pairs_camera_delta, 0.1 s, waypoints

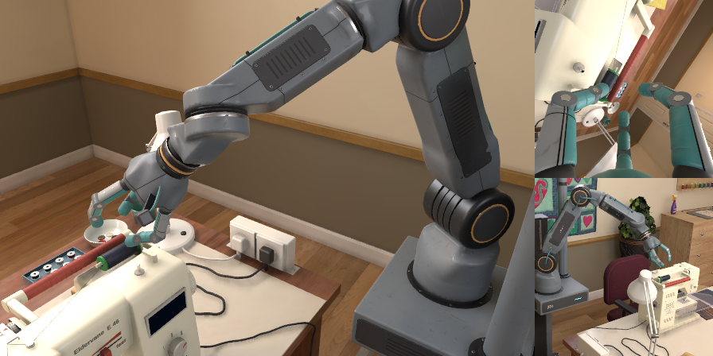R -231 69 708, -66 60 46, -64 -77 9, 49, tips 0 -33 147, 28 16 147, -28 16 147. Camera 776, 1 -89 -46

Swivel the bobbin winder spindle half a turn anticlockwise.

position x=+4 y=+4 z=-4 rotation rx=-8.3 ry=+6.8 rz=-1.3 grip=-23 thumb thumb_x=+0 thumb_y=+13 thumb_z=+0 index index_x=-11 index_y=-7 index_z=+0 middle middle_x=+11 middle_y=-7 middle_z=+0
